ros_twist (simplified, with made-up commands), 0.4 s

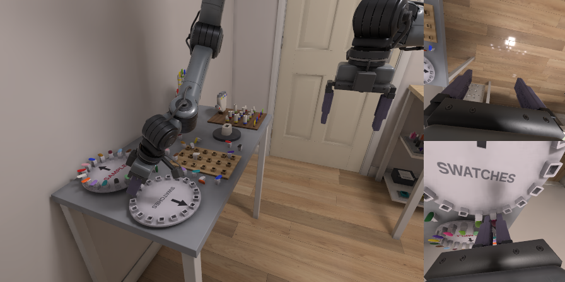R 381 -411 46, 15 -46 -87, 95 30 0, 13. L 202 100 264, 0 0 -100, 0 100 0, 94. Base. Camera 772 13 477, -81 -36 -47, -40 92 -2

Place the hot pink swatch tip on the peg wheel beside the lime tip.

right_twist: {linear: {x: 0.000, y: 0.000, z: 0.000}, angular: {x: 0.00, y: 0.00, z: 0.00}}
right_gripper: {position: 0.028}
left_twist: {linear: {x: 0.000, y: 0.000, z: 0.000}, angular: {x: 0.00, y: 0.00, z: 0.00}}
left_gripper: {position: 0.094}
cmd_vel: {linear: {x: 0.000, y: 0.000}, angular: {z: 0.000}}
